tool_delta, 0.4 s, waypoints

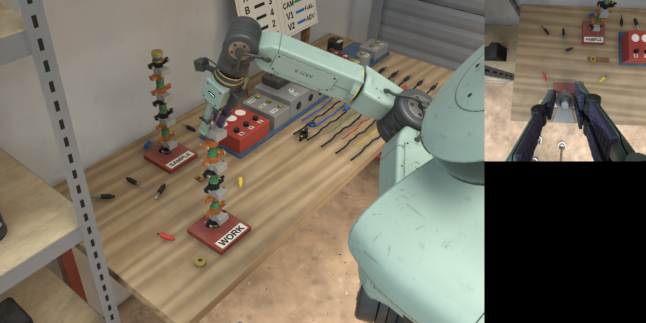R -70 617 947, -29 93 23, 62 0 78, 29. Base. Camera 1674, 0 61 79, 100 0 0

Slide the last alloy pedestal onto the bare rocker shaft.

R496500509500500500495
